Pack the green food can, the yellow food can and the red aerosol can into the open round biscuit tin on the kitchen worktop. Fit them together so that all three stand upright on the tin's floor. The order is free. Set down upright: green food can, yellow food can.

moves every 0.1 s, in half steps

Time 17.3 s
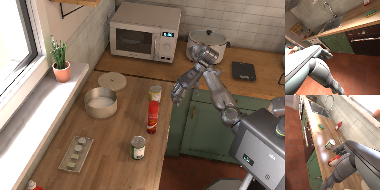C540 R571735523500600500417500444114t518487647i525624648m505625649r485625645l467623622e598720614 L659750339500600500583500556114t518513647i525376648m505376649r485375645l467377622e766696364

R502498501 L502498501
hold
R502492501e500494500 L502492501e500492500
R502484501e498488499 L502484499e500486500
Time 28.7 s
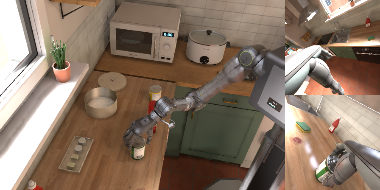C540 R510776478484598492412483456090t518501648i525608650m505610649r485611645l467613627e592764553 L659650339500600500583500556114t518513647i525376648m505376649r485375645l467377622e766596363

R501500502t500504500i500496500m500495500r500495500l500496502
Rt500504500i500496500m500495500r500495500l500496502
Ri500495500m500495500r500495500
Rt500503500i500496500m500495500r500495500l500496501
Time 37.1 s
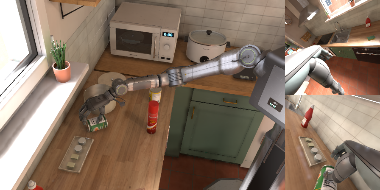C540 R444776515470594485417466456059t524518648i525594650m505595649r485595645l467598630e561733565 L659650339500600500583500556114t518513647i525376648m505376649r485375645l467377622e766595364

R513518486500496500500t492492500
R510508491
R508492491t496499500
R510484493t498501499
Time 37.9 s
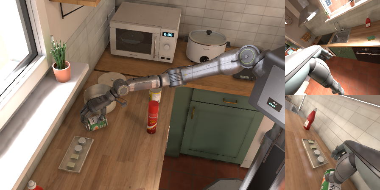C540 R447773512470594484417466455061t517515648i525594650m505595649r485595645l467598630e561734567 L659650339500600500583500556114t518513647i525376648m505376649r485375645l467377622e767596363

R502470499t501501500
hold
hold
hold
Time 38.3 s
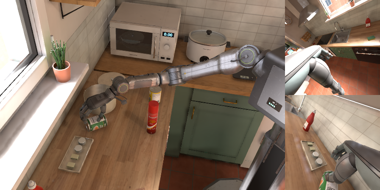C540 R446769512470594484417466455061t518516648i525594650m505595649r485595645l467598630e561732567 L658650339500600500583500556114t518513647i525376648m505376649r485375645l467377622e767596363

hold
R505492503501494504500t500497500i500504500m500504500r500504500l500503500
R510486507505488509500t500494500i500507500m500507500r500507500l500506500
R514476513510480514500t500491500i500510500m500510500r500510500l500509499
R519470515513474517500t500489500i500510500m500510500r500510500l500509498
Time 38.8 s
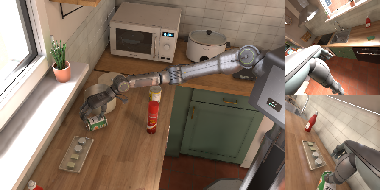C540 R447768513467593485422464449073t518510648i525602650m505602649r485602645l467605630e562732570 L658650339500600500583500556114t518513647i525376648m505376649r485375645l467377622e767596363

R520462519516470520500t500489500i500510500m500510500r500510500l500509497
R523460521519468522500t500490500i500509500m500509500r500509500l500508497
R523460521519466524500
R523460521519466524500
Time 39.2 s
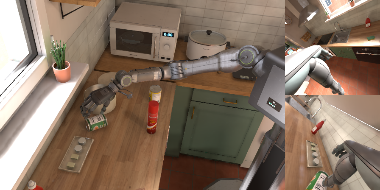C540 R450761517458590488438462431098t518497648i525614650m505613649r485614645l467615626e564729578 L658650339500600500583500556114t518513647i525376648m505376649r485375645l467377622e767596363

R521460521519466524500
R521460523519466522500
R523460523519464522500
R523460521519464522500
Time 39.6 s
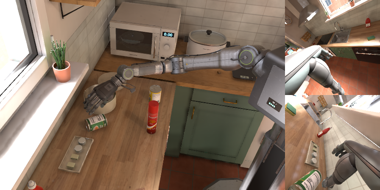C540 R453754520448584488460463416100t518497648i525614650m505614649r485615645l467616626e565724585 L658650339500600500583500556114t518513647i525376648m505376649r485375645l467377622e767596363

R521460523519466524500
R521462523519466524500
R521470523519466524500
R523482523519464522500
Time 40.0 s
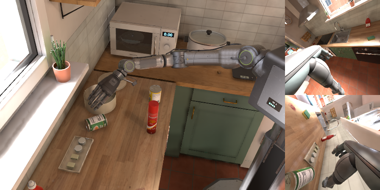C540 R456748524439578486483470406100t518497648i525614650m505614649r485615645l467616626e567718592 L658650339500600500583500556114t518513647i525376648m505376649r485375645l467377622e766596363

R521498523519464522500
R521510523519464524500
R521530523519466524500
R521548523519466524500
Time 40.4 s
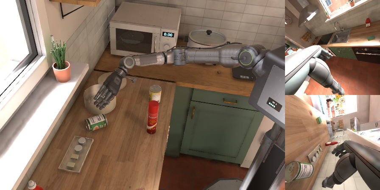C540 R459749528432571481508481402100t518497648i525614650m505614649r485615645l467616626e568716595 L658650339500600500583500556114t518513647i525376648m505376649r485375645l467377622e766596363

R519566522519466524500
R519584524519466524500
R519602524519466524500
R519612524519466522500
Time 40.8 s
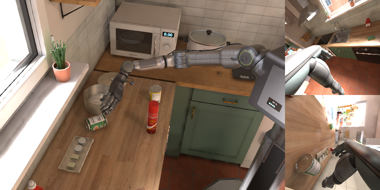C540 R462763532427563474530494405100t518497648i525614650m505614649r485615645l467616626e570722593 L658650339500600500583500556114t518513647i525376648m505376649r485375645l467377622e766596363

R518610520518470520500
R515598516515474516500
R512574511512482513500
R509550508509486510500
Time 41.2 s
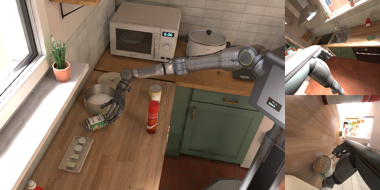C540 R464781535425557467545507411100t518497648i525614650m505614649r485615645l467616626e570729587 L658650339500600500583500556114t518513647i525376648m505376649r485375645l467377622e766596363

R507526504
R505510503
hold
hold
hold
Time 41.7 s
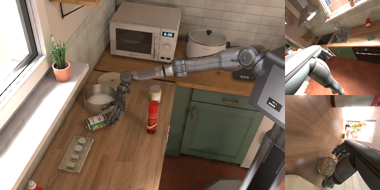C540 R465784535425556465548510413100t518497648i525614650m505614649r485615645l467616626e570730585 L658650339500600500583500556114t518513647i525376648m505376649r485375645l467377622e766596363

R488506495
R476514488499502498500
R461526480
R454530476
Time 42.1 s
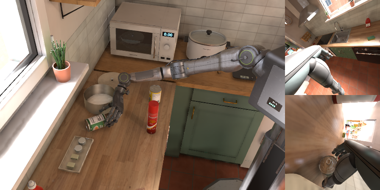C540 R461787534425557466547509412100t518497648i525614650m505614649r485615645l467616626e566730579 L659650339500600500583500556114t518513647i525376648m505376649r485375645l467377622e766596363

R459528479
R470520483502500499500
R485512492
hold
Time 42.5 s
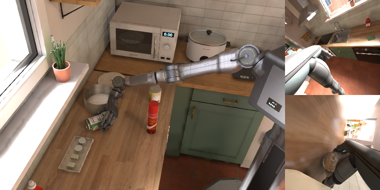C540 R454792531426557465548509413100t518497648i525614650m505614649r485615645l467616626e558728567 L658650339500600500583500556114t518513647i525376648m505376649r485375645l467377622e766596363

hold
hold
hold
Rm500499500r500499500l500499501
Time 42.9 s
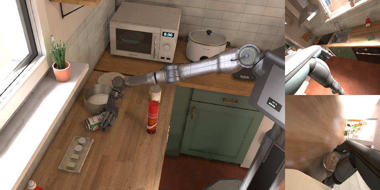C540 R454792531426557466548510413100t518497648i525614650m505614649r485615645l467616626e557728567 L658650339500600500583500556114t518513647i525376648m505376649r485375645l467377622e767596363

R502498499t500503500i500497500m500495500r500496500l500496502
Rl500497501
R504498499t500503500m500495500r500496500
Rt500503500i500498500m500495500r500496500l500498501
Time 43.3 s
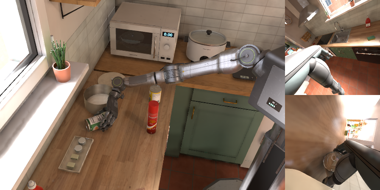C540 R454792531426557466547510413092t518500648i525611650m505609649r485611645l467612628e557728566 L658650339500600500583500556114t518513647i525376648m505376649r485375645l467377622e767596363

Rm500495500r500495500l500495502
Rt500502500i500498500m500495500r500495500l501492502
Rt500502500i500498500m500495500r500495500l501492501
Rt500502500m500495500r500495500l500494500
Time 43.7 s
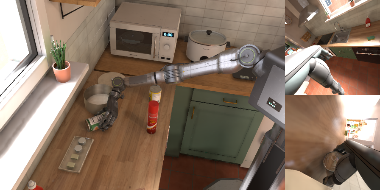C540 R454792530426557466547510413085t518503649i525609650m505603649r485604645l468603630e557728566 L658650339500600500583500556114t518513647i525376648m505376649r485375645l467377622e767596363

Rt500502500i500498500m500500499r500495500l500495500
Rt500502499i500498499r500495500l500495500
R502496501t500502500i500498500m500502500r500495500l500495500
Rt500503500i500497500r500495500l500495500
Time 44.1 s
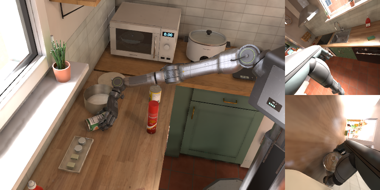C540 R454792531426557466547510412081t518506648i525606649m505603649r485598645l468596630e557728566 L658650339500600500583500556114t518513647i525376648m505376649r485375645l467377622e767596363

Rt500505500i500495500r500499500l500495500
Ri500497500r500501500l500495500
Rt500504500i500496500l500495500
Rt500505500i500496500l500495500
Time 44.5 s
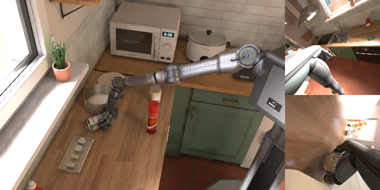C540 R454792531426557466547510413074t518511648i525602649m505603649r485598645l467590630e557728566 L658650339500600500583500556114t518513647i525376648m505376649r485375645l467377622e767596363

Ri500496500l500495500
Rt500499500i500495500l500495500
Rt500499500l500495500
Rt501516498i500493499m500496499r500498500l500514500
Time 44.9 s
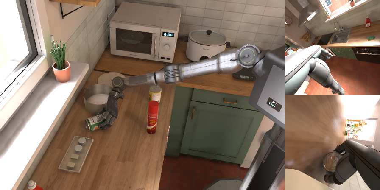C540 R454792531426557466547510413071t518511648i525597650m505603649r485598645l467583630e557728566 L658650339500600500583500556114t518513647i525376648m505376649r485375645l467377622e767596363

Rt502534494i500486498m500491499r500496499l500515500
Rt503546488i499479496m500488498r500494499
Rt502543489i499478496
Rt502544488i499474496m500484498r501493499l500499500
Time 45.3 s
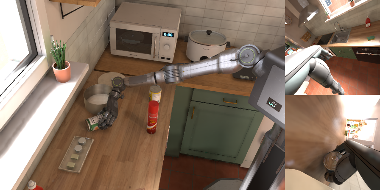C540 R454792531426557466547510413064t519517648i525597649m505602649r484598645l467598630e557728566 L658650339500600500583500556114t518513647i525376648m505376649r485375645l467377622e767596363

Rl500497500
hold
R508492498498504494500m501485498
R516486498499508488500
R528476496496512480500
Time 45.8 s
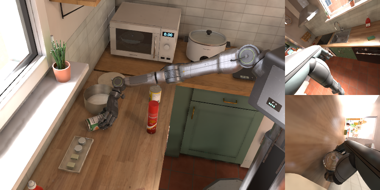C540 R455792530427561468545507411064t519517648i526596649m505601649r485598644l467595630e558729568 L658650339500600500583500556114t518513647i525376648m505376649r485375645l467377622e767596363

R538468495496518472500
R546462493494522464500
R548458493493524460500
R545458491491524461500
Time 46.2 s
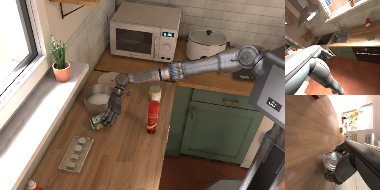C540 R463787530438574475533496406064t520517648i526596649m505601649r485597644l467595630e564730577 L658650339500600500583500556114t518513647i525376648m505376649r485375645l467377622e767596363

R541460492491524461500
R540462493493524460500t500544488
R538460493493524460500
R536464494493524460500
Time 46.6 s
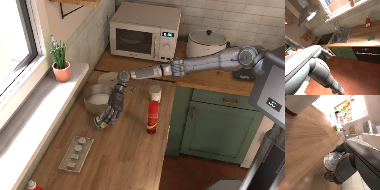C540 R470782529454587480516486402064t520517648i526596649m505601649r485597644l467595630e567728583 L658650339500600500583500556114t518513647i525376648m505376649r485375645l467377622e767596363

R534466495493524460500
R530466498493524460500
R529468498493524460500
R527470499493524460500
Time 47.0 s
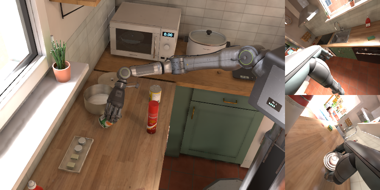C540 R476777529474595481497480402064t519517648i526596649m505601649r485597644l467595630e567726585 L658650339500600500583500556114t518513647i525376648m505376649r485375645l467377622e767596363

R525472499493526460500
R523472500493526460500
R523474500493524462500
R521476502493524462500t499544488
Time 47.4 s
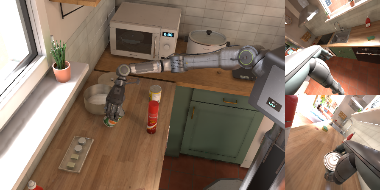C540 R480774528495598480478479405064t519517648i526596649m505601649r485597644l467595630e566723586 L658650339500600500583500556114t518513647i525376648m505376649r485375645l467377622e767596363

R520480503493524462500
R518484505493524460500
R517488508493524460500
R515490508495526460500
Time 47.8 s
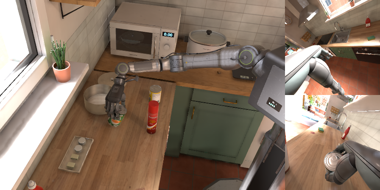C540 R484772529515596475459483410064t517517648i526596649m505601649r485598644l467595630e564722586 L658650339500600500583500556114t518513647i525376648m505376649r485375645l467377622e767596363

R515490508495526462500
R513492509495524462500
R514494513493524462500
R512498511494522464500t503544488r501493500
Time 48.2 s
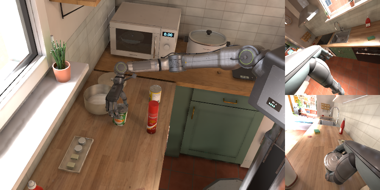C540 R486771531533589468443492418064t516517648i526596649m505602649r485598644l467595630e563721584 L658650339500600500583500556114t518513647i525376648m505376649r485375645l467377622e767596363

R512500511495520468500
R510498507497516476500
R510496506498510484500
R507494504500506492500
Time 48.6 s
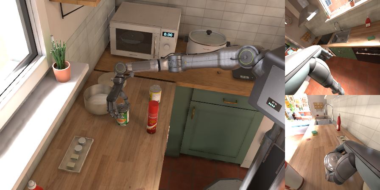C540 R488772532543582463435499424064t517517648i526596649m505602649r485598645l467595630e563721584 L658650339500600500583500556114t518513647i525376648m505376649r485375645l467377622e767596363

hold
hold
R502494499500500500500
Rt505544488m501484497
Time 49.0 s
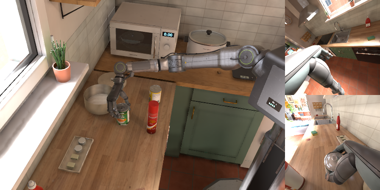C540 R488772532543582462434500424064t517517648i526596649m505602649r485598645l467595630e563721584 L658650339500600500583500556114t518513647i525376648m505376649r485375645l467377622e767596363

hold
R504496499
R504508499
R504520499
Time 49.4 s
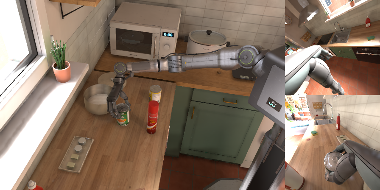C540 R488773532543582462435500424064t518517648i526596649m505601649r485597645l467595630e562721583 L658650339500600500583500556114t518513647i525376648m505376649r485375645l467377622e767596363

R504528499
R504530499
R504526499
R502520501
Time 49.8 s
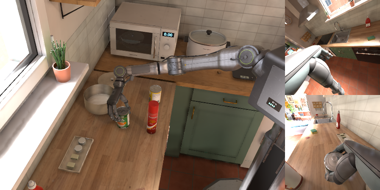C540 R488779532544582462435500424064t518517648i526596649m505601649r485597645l467595630e562724581 L658650339500600500583500556114t518513647i525376648m505376649r485375645l467377622e767596363

R504510501
hold
R504500501
hold
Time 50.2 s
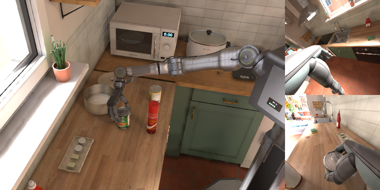C540 R489780532543582462435500424064t519517648i526596649m505601649r485597645l467595630e562724580 L659650339500600500583500556114t518513647i525376648m505376649r485375645l467377622e767596363

hold
R501500502t501536492i498480497m500488498r501495500
R502504501t500514498i499492499m500495499r500498500
Rt499500500i500501500m500501500r500501500
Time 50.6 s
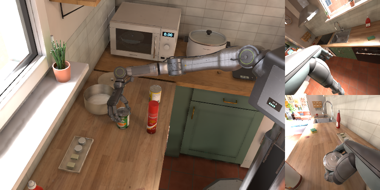C540 R488780532543582462435500424066t520515648i526596649m505601649r485597645l467595630e562724580 L658650339500600500583500556114t518513647i525376648m505376649r485375645l467377622e766596363

Rt499500500l500501500
Rt499500500i500501500m500501500r500501500l500502500
Ri500501500m500501500r500501500l500502500
Rt500499500i500503500m500503500r500503500l500503500
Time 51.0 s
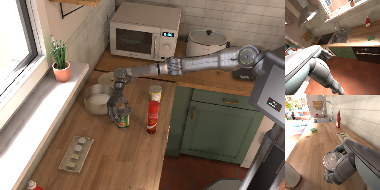C540 R488781532543582462435500424069t520513648i526598649m505603649r485599645l467597630e562725580 L658650339500600500583500556114t518513647i525376648m505376649r485375645l467377622e766596363

R502494499t499494500i500506500m500506500r500506500l500506500
R502478499t499489500i499508500m500509500r500509500l501508500
R502456499t499489500i499509500m500510500r500510500l501508499
R504424499t499491500i499510500m500510500r500510500l501508498
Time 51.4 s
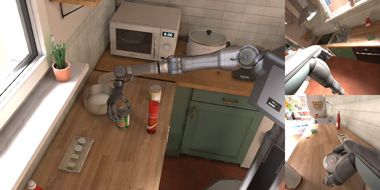C540 R488776532543582462435500424091t518502648i525609649m505614649r485610645l468607629e562724581 L658650339500600500583500556114t518513647i525376648m505376649r485375645l467377622e766596363

R501402502l500506498
R488392516507506504500i500502500m500502500r500502500l499506498
R472404533513514509500m500499500
R455438548521522515500m500498500
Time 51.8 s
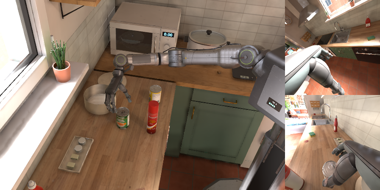C540 R485760536539585465431502428099t518499648i525613649m505618649r485614645l467614627e562715588 L658650339500600500583500556114t518513647i525376648m505376649r485375645l467377622e767596363

R444476560526528518500m500497500
R439506563528530519500m500497500
R436522566529530521500m500497500
R436532566529530521500m500497500
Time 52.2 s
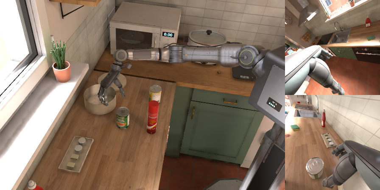C540 R473761547523594474419504442097t518499648i525613649m505614649r485614645l467615627e563711592 L658650339500600500583500556114t518513647i525376648m505376649r485375645l467377622e766596363

R436538566531530520500
R436540566531530520500
R437540564531528520500
R444538558528526519500
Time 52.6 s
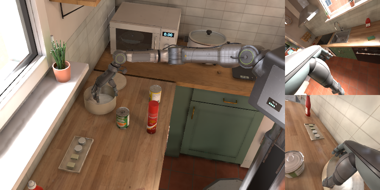C540 R460768560509599489409504458096t518499648i525613649m505613649r485614645l467615627e562712590 L658650339500600500583500556114t518513647i525376648m505376649r485375645l467377622e766596363

R450532550526522518500
R463524538519518515500
R476516526513512511500
R489510513508506506500
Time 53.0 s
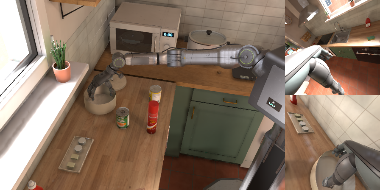C540 R453773566501600498405501467096t518499648i525613649m505613649r485614645l467615627e561714587 L658650339500600500583500556114t518513647i525376648m505376649r485375645l467377622e766596363

hold
R501500502502502501500
hold
hold
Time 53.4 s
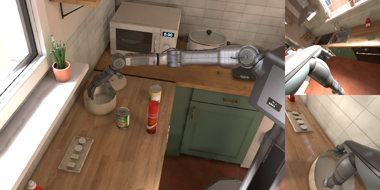C540 R453773567501600500405501468096t518499648i525613649m505613649r485614645l467615627e560715586 L658650339500600500583500556114t518513647i525376648m505376649r485375645l467377622e767596363

R505514496501502502500
R506532492
R508548485501504502500
R510550478501506502500
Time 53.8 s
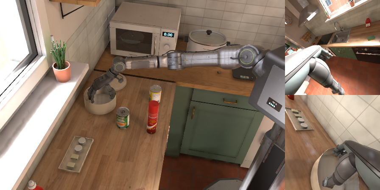C540 R453779565500600500405500470096t518499648i525613649m505613649r485614645l467615627e561718585 L658650339500600500583500556114t518513647i525376648m505376649r485375645l467377622e766596363

R512536470
R513516465
R514502461
R516498460
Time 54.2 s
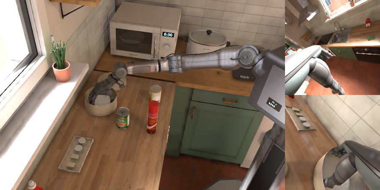C540 R455783560499600500404499472095t517499648i525612650m505612649r485614645l467615627e563722583 L658650339500600500583500556114t518513647i525376648m505376649r485375645l467377622e766596363

R514498461
R512494470t501499500
R508480483i500501499
R504462499t502499500
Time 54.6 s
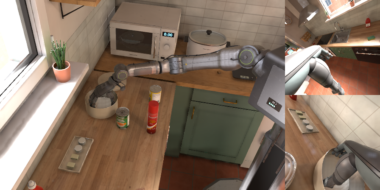C540 R456782555499600500404499472096t518499648i525612649m505612649r485614645l467615627e564724583 L658650339500600500583500556114t518513647i525376648m505376649r485375645l467377622e766596363

R504434505
R508412500t500500499
R528404482501502502500t499500500
R552412462499504502500
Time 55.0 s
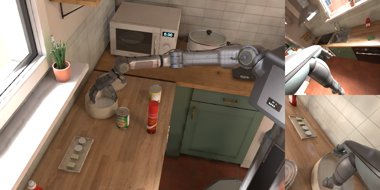C540 R458768554498600500404499472096t518498648i525613649m505612649r485614645l467615627e564718588 L658650339500600500583500556114t518513647i525376648m505376649r485375645l467377622e767596363

R577440441499506504500
R592470428497506505500i500500501
R598492422498506507500
R598500422496506507500
